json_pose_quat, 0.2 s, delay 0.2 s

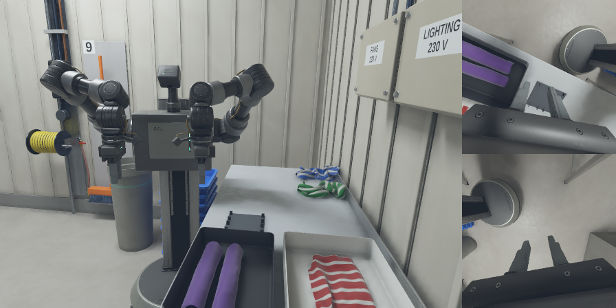R 492 -149 221, 0 0 -100, 100 1 0, 36. L 501 141 221, 0 0 -100, -100 0 0, 36. Base. Camera 1467 168 558, -97 7 -25, 7 100 1
{"right": {"position": [0.492, -0.149, 0.221], "rotation": [0.001, -0.705, -0.709, 0.001], "gripper": 0.036}, "left": {"position": [0.501, 0.141, 0.221], "rotation": [0.001, 0.708, -0.706, 0.000], "gripper": 0.036}, "base": [0.000, 0.000, 0.000]}

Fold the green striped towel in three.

{"right": {"position": [0.491, -0.147, 0.222], "rotation": [0.000, -0.705, -0.709, 0.001]}, "left": {"position": [0.499, 0.143, 0.221], "rotation": [0.001, 0.708, -0.706, 0.001]}, "base": [0.000, 0.000, 0.111]}
